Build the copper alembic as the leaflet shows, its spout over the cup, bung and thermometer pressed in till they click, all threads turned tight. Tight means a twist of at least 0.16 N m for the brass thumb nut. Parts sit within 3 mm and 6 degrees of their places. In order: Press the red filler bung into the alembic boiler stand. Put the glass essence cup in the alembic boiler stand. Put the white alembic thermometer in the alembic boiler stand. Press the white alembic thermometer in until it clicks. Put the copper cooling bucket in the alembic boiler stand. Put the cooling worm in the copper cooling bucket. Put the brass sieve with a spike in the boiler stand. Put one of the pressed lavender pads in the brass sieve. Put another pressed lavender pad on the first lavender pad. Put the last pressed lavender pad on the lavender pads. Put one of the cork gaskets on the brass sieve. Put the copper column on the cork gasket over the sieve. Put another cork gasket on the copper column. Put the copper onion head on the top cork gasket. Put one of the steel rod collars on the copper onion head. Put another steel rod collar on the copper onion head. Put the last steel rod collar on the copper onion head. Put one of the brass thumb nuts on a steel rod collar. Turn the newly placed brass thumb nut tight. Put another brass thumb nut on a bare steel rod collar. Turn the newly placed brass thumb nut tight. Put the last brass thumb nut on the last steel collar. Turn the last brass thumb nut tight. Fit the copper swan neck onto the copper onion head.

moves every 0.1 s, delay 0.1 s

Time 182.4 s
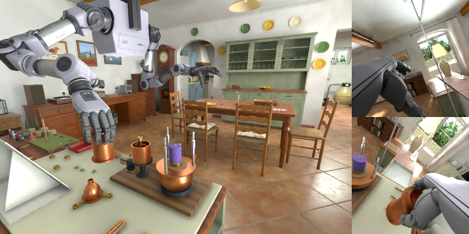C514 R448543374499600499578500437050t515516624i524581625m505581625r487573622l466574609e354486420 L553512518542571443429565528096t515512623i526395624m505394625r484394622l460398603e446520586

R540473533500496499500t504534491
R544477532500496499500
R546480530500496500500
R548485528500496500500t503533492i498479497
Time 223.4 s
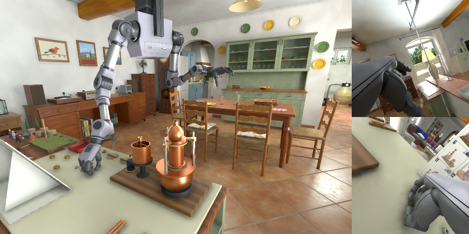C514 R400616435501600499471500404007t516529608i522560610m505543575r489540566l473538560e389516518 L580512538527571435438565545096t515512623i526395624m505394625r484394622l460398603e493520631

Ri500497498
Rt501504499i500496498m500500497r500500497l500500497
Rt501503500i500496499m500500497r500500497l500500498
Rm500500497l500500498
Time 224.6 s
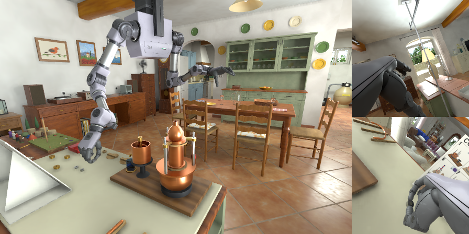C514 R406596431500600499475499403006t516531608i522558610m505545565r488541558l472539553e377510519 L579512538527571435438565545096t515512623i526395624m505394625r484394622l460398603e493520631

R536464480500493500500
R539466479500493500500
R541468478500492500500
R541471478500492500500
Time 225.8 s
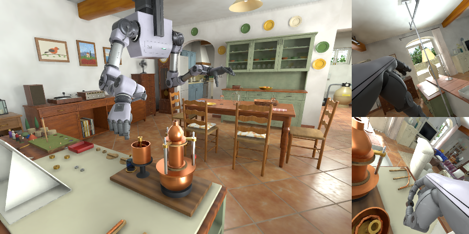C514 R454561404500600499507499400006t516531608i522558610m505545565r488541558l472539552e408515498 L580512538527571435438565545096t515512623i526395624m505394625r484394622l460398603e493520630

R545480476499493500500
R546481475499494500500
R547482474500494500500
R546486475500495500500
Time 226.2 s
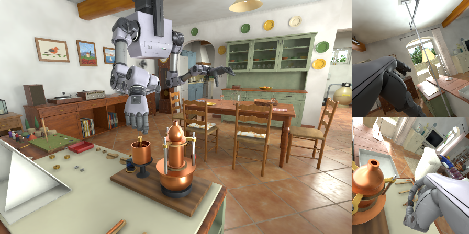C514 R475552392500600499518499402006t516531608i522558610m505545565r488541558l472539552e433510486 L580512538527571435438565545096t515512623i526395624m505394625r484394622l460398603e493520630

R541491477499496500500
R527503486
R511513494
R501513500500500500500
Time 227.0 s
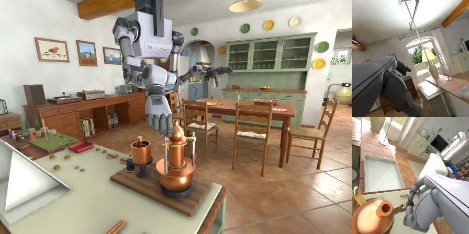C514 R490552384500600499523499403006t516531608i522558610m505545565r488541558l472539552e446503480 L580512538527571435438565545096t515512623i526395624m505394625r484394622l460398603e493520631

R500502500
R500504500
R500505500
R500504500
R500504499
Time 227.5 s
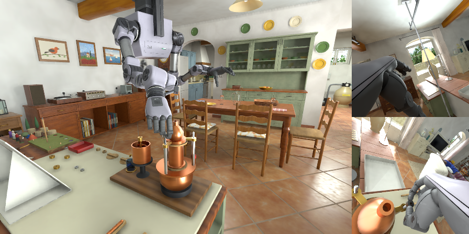C514 R490554384500600499523499403006t516531608i522558610m505545565r488541558l472539552e446503480 L580512538527571435438565545096t515512623i526395624m505394625r484394622l460398603e493520631

R500504500
R500505500
R500506500
R500506500
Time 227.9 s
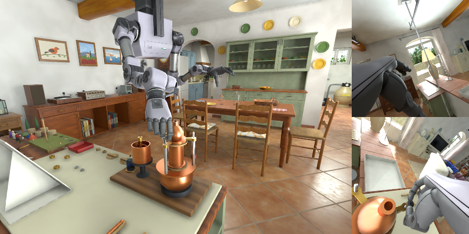C514 R490556384500600499523499403006t516531608i522558610m505545565r488541558l472539552e447503480 L580512538527571435438565545096t515512623i526395624m505394625r484394622l460398603e493520631

R500505500
R500506500
R500506500
R500506500
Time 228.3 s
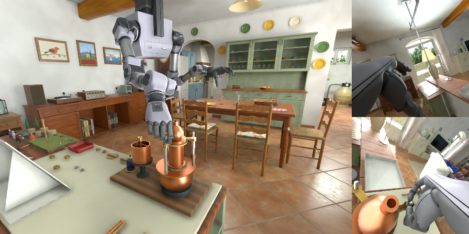C514 R490558384500600499523499403006t516531608i522558610m505545565r488541558l472539552e447502480 L580512538527571435438565545096t515512623i526395624m505394625r484394622l460398603e493520631

R500506500
hold
hold
hold
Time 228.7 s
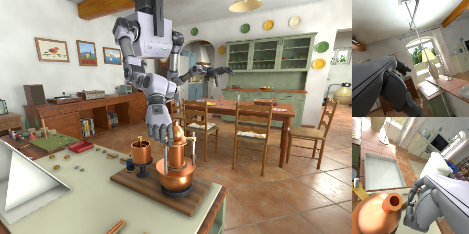C514 R490560384500600499523499403006t516531608i522558609m505545565r488541558l472539552e447502480 L580512538527571435438565545096t515512623i526395624m505394625r484394622l460398603e493520631

hold
Rt500503499r500501499
Rt500501500i500499500r500501500
Rt500499500i500501500r500499500
Rr500499501
Rt500499500i500501500
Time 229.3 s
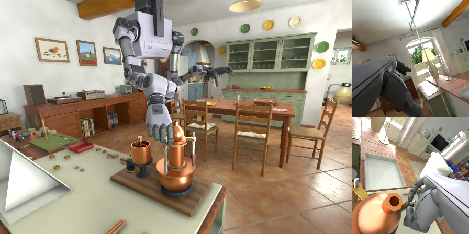C514 R490560384500600499523499403007t515530608i522560610m505545565r488541558l472539552e447502480 L580512538527571435438565545096t515512623i526395624m505394625r484394622l460398603e493520631

Rt500499500i500501500
Rt500496500i500503500
Rt501494501i501507500m500499503r500500502l500499502
Ri501505500m500499505r500499505l500499504
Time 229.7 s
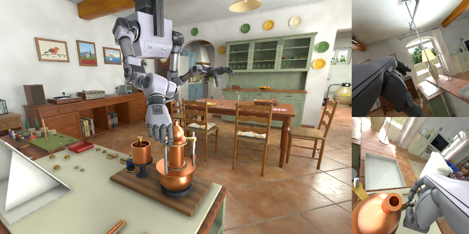C514 R490560384500600499523499403012t515526608i522563610m505544565r488541559l473539553e447502480 L580512538527571435438565545096t515512623i526395624m505394625r484394622l460398603e493520631

Rt500499500m500500506r500499505l500499505
R500498500t500502500m500500506r500499505l500499504
R500488500l500499503
R498477501r500500502
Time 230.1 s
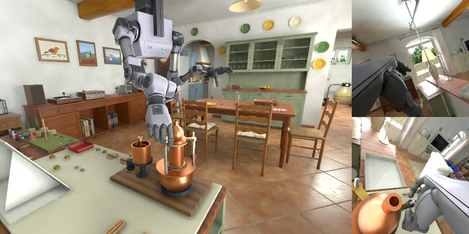C514 R490558384500600499523499403014t516526608i523566610m505544573r489540565l473538558e447502480 L580512538527571435438565545096t515512623i526395624m505394625r484394622l460398603e493520631

R488470505500502500500m500500501l500500501
R475473512500503500500m500500501
R461484520500505500500
R452495524500507500500
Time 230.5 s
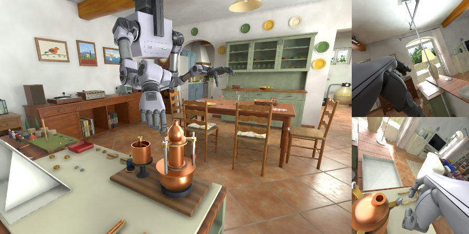C514 R483548387500600498520498402013t516527609i523566610m505544574r489540566l473537559e441506483 L580512538527571435438565545096t515512623i526395624m505394625r484394622l460398603e493520631

R448503526501508500500
R449507525501508500500
R448510525501509500500
R448513526501510500500
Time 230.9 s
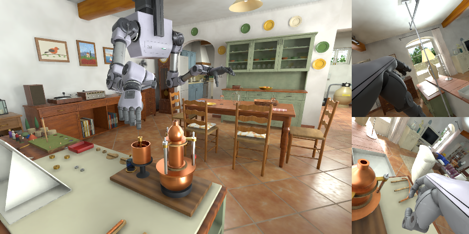C514 R460550400500600499507499400013t516527609i523566610m505544574r489540566l473537559e413514493 L580512538527571435438565545096t515512623i526395624m505394625r484394622l460398603e493520631

R450514525500510500500
R450515525500511500500i500501500
R450517525501511500500
R451519524501511500500
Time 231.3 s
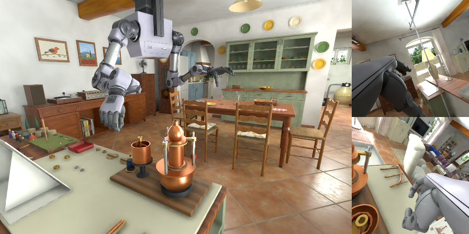C514 R439556410500600499492499400013t516527609i523567610m505544574r489540566l473537559e391511501 L580512538527571435438565545096t515512623i526395624m505394625r484394622l460398603e493520631

R451520524501512500500
R451521524500512500500t499499500
R453522523500511500500
R454525523501511500500t500499500
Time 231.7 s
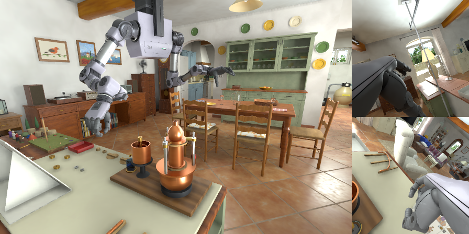C514 R421564419500600499477499403014t516526609i523567610m505544574r489540566l473537559e376506506 L580512538527571435438565545096t515512623i526395624m505394625r484394622l460398603e493520631

R454527523501511500500
R455528522500510500500i500501500
R456531522500510501500
R458534521500509501500
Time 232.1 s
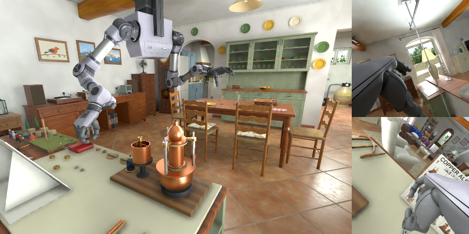C514 R400577430500600500461500408015t516526609i523567610m505544574r489540566l473537559e364498514 L579512538527571435438565545096t515512623i526395624m505394625r484394622l460398603e493520631

R463538519500509500500
R465542518500508500500
R474544514500507500500
R481547510500506500500
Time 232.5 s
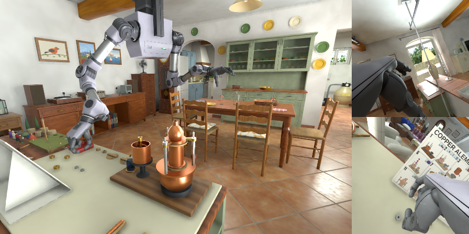C514 R386594437500600500450500413015t516525609i523568610m505544574r489540566l473537559e366502521 L579512538527571435438565545096t515512623i526395624m505394625r484394622l460398603e493520631

R491540505
R497529502
R499515500
R500505500500501500500
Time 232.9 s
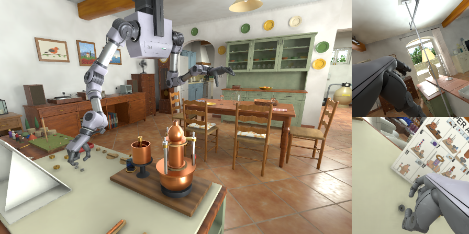C514 R383607439500600500448500415015t516525609i523568610m505544574r489540566l473537559e375509522 L580512538527571435438565545096t515512623i526395624m505394625r484394622l460398603e493520631

hold
hold
R500510499
R500520498
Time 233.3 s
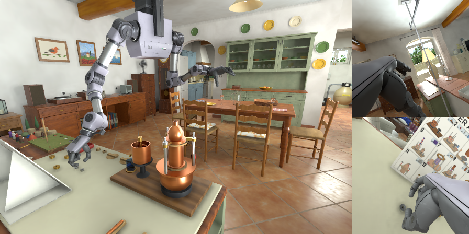C514 R383608439500600500447500415015t516525609i523568610m505544574r489540566l473537559e377510521 L579512538527571435438565545096t515512623i526395624m505394625r484394622l460398603e493520631

R501523499
R500520500
R499512500
hold
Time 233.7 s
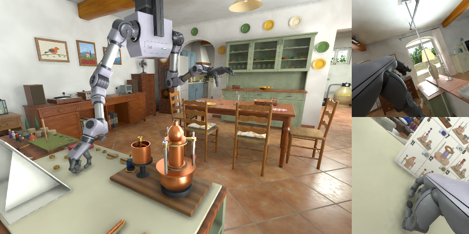C514 R383616438500600500447500415015t516525608i523568610m505544574r489540566l473537559e384513518 L580512538527571435438565545096t515512623i526395624m505394625r484394622l460398603e493520631

R500500500
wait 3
R500501500
R500502500
Rt500502500i500498500
Rt500505500i500495500
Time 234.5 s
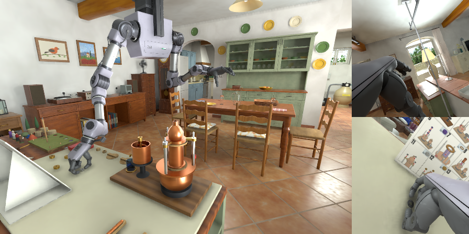C514 R383616438500600500447500415015t516525608i523567609m505544574r489540566l473537559e385513518 L580512538527571435438565545096t515512623i526395624m505394625r484394622l460398603e493520631

hold
Ri500496500
Ri500496500
Ri500496501
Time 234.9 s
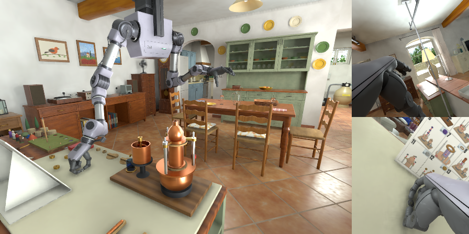C514 R383617438500600500447500415008t516530608i522561609m505544574r489540566l473537559e385513518 L580512538527571435438565545096t515512623i526395624m505394625r484394622l460398603e493520631

Rt500502501i500496501
R500501501t500499500i500501500
Rt500502499i500499499m500500499r500500499l500500499
Rt500503499i500497498m500500497r500500497l500500497
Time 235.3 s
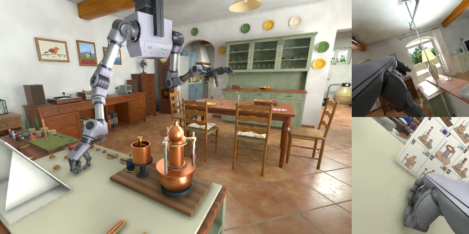C514 R383617438500600500447500415007t516530608i522560609m505544574r489540566l473537559e385513518 L580512538527571435438565545096t515512623i526395624m505394625r484394622l460398603e493520631

hold
Rt500503499i499496499m500500497r500500497
Rm500500497r500500497l500500498
Rt501504499m500500497l500500498
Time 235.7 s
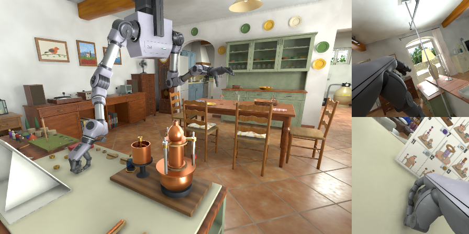C514 R383617438500600500447500415005t515531607i522559609m505544571r489540562l473537556e385514518 L580512538527571435438565545096t515512623i526395624m505394625r484394622l460398603e493520631

Ri500496499m500500497r500500497l500500498
R500499501
R500489500m500500497r500501498l500501498
R501477500
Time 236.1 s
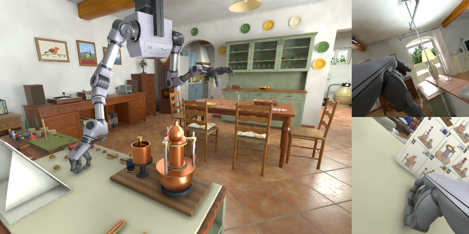C514 R383615439500600500447500415005t516531608i522559610m505544567r489540559l473538554e383513519 L580512538527571435438565545096t515512623i526395624m505394625r484394622l460398603e493520631

R504463499500498500500
R509456501500495500500m500501499r500501499l500501499
R518452502500493500500
R526452502500493500500
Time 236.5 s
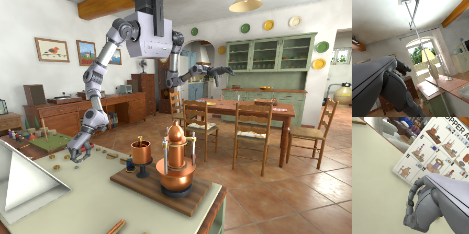C514 R387598439500600499452499412006t516531608i522559610m505545565r488542558l473539552e369505523 L579512538527571435438565545096t515512623i526395624m505394625r484394622l460398603e493520631

R532454501500492500500
R535457500500492500500
R538460500501491500500
R541462498501490500500
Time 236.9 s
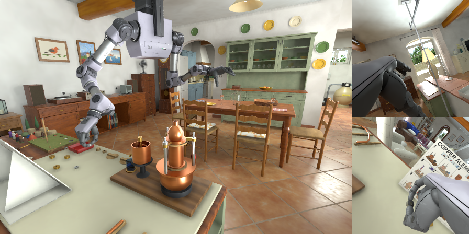C514 R401579439500600499463499407006t516531608i522559610m505545565r488542557l472539552e363499522 L580512538527571435438565545096t515512623i526395624m505394625r484394622l460398603e493520631

R543464497500489500500
R543466496500489500500
R545467495500489500500
R546469494500489500500
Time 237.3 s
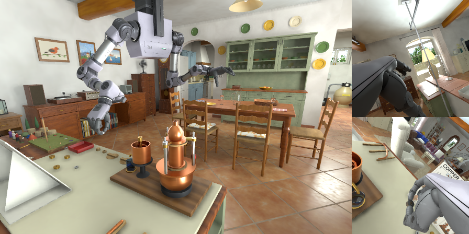C514 R417566438499600499476499403006t516531608i522559610m505545565r488542557l472539552e366501520 L580512538527571435438565545096t515512623i526395624m505394625r484394622l460398603e493520631

R548472492500488500500
R548474491500488500500
R549475490500488499500
R549477489500488499500
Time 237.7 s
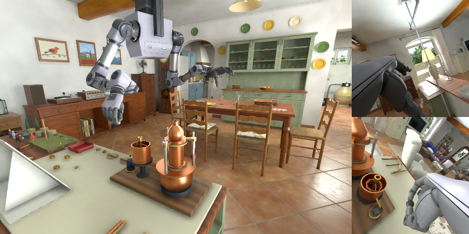C514 R439553434500600499495499400006t516531608i522559610m505545565r488542557l472539552e384513518 L580512538527571435438565545096t515512623i526395624m505394625r484394622l460398603e493520630

R549479487500488500500
R551480485500488500500
R550482484500488500500
R549485483500489500500
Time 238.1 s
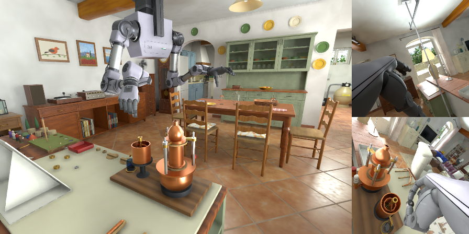C514 R460545427500600499512499401006t516531608i522559610m505545565r488542557l472539552e407520512 L580512538527571435438565545096t515512623i526395624m505394625r484394622l460398603e493520630

R550487482500489500500
R550489480500489500500
R551491478499489500500
R549494477499490500500
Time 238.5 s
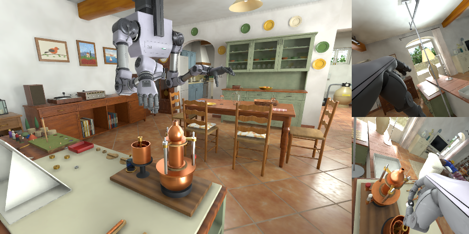C514 R479541420500600500526500403006t516531608i522559610m505545565r488542557l472539552e425520507 L580512538527571435438565545096t515512623i526395624m505394625r484394622l460398603e493520630

R549498476500491499500
R549501473500491500500
R547505472499492500500
R545509471499492499500
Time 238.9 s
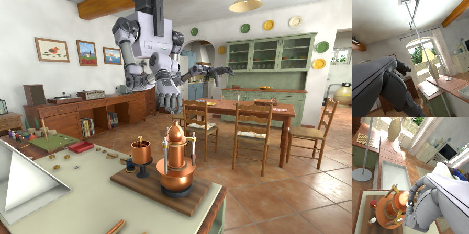C514 R499540409499600499539500408006t516531608i522559610m505545565r488542557l472539552e444514498 L580512538527571435438565545096t515512623i526395624m505394625r484394622l460398603e493520630

R539517472500493499500
R533524475500495500500
R521527484499497500500
R507524494
